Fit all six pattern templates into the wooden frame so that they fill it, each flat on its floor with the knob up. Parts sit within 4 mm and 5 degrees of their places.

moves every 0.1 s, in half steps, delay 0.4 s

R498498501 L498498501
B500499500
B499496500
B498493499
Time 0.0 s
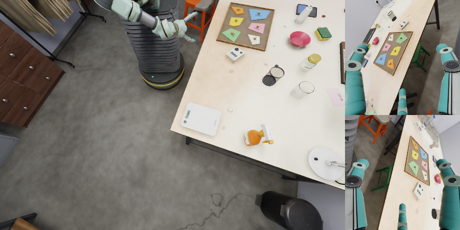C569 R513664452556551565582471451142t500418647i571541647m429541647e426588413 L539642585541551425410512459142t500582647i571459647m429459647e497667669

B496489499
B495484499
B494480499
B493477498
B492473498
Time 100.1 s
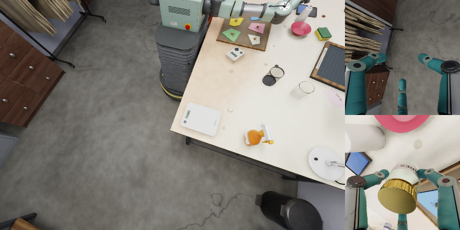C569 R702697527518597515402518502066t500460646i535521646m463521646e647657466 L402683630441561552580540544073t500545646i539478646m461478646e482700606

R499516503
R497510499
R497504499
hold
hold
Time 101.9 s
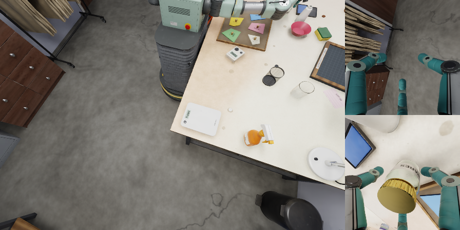C569 R704703534518597516402519497098t500442647i548528647m451529647e648659471 L402683630441561552580540545073t500545646i539478646m461478646e482699606

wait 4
R497492499
R497488499
R497478499
R497464499
R497450499
R497436499
R498420496
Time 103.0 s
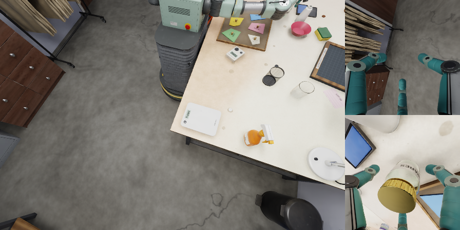C569 R704702533518597516402519497104t500440647i552530647m448530647e648659471 L402683630441561552580540545073t500545646i539478646m461478646e482699606

R501402491497502499500
R508398473496506495500
R520404442494512490500
R534426410491518482500
R545448382489522474500
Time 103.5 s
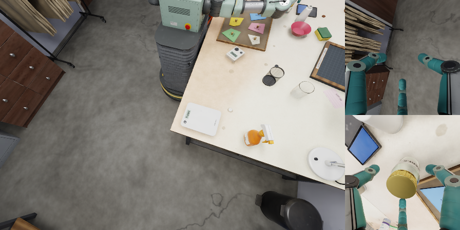C569 R704692533518597517402519497104t500440647i552530647m448530647e649657474 L402683630441561552580540545073t500545646i539478646m461478646e482699606

R550470369491526467500
R551484362492526460500
R553492359494526455500
R552496358495526452500e461514384
R552496358497524451500e456518388
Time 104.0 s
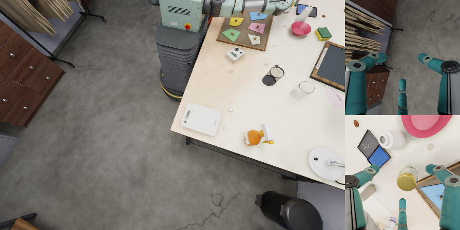C569 R710677520528595510404528505104t500440647i552530647m448530647e648655469 L402683630441561552580540545073t500545646i539478646m461478646e482699606

R552498358498524453500e454520398
R554498359499522455500e454520409
R554500359499522460500e457518421
R556498358498524464500e463516437
R556498358497524471500e472514458 Le501502497
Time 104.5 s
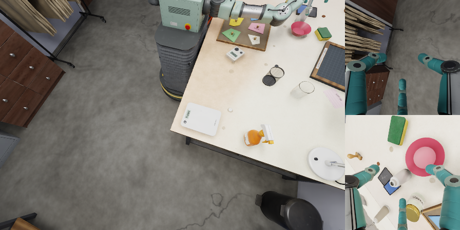C569 R721676493555583499418554520104t500440647i552530647m448530646e640657448 L402683630441561552580540545073t500545646i539478646m461478646e481700607

R556498358493526479500
R556498358490526487500
R555498361489528494500
R554500368487528501500
R549506378486528503500
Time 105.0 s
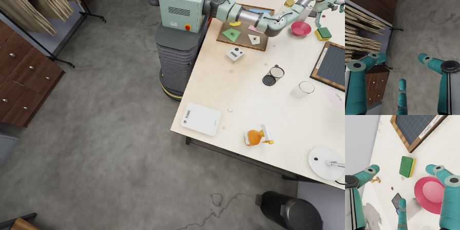C569 R732676465573568488438572530104t500440647i552530647m448530647e634660436 L402683630441561552580540545073t500545646i539478646m461478646e481700607

R546514390487526505500
R541530399487526505500
R536552409487522505500
R530574425489518505500
R520590444492514501500
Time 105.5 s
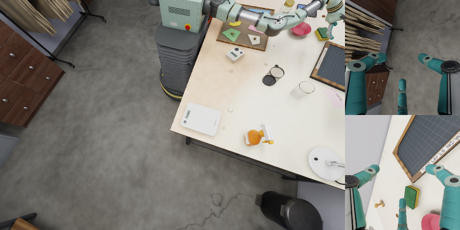C569 R743677439570565470445576535104t500440647i552530647m448530647e637658442 L402683630441561552580540545073t500545646i539478646m461478646e481700607

R513590462
R506582478
R501560487
R498534494500502500500
hold
